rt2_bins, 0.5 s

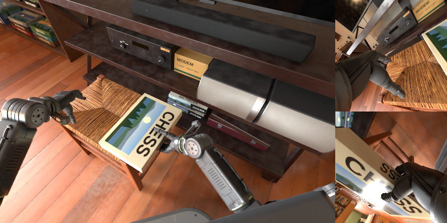R 473 -60 306, 70 71 -4, -2 -3 -100, 48, tips 13 8 104, 17 68 105, 3 70 105, -10 70 102, -23 68 92. L 584 207 415, 21 -9 -97, -90 36 -23, 81, tips 13 11 103, 18 -85 105, 3 -90 105, -11 -90 102, -24 -88 86. Camera 125 -17 916, 59 -14 -80, -24 -97 0

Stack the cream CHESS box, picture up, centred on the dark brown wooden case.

0 128 128 128 128 128 128 145 128 133 128 128 128 128 128 122 128 128 122 128 128 122 128 128 128 128 128 128 128 0 128 128 128 128 128 128 128 128 128 128 128 128 128 128 128
